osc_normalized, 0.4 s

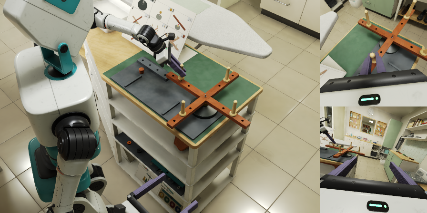R 286 -431 231, 95 30 -7, 31 -94 13, 128. L 590 150 137, 56 -27 -79, -43 -90 0, 15. Base. Camera 42 -877 1143, 27 63 -73, 92 -39 0

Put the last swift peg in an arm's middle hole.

[0.000, 0.000, 0.000, 0.000, 0.000, 0.000, -1.00, -0.002, -0.006, -0.023, 0.000, 0.000, 0.000, 1.00, 0.000, 0.000, 0.000]
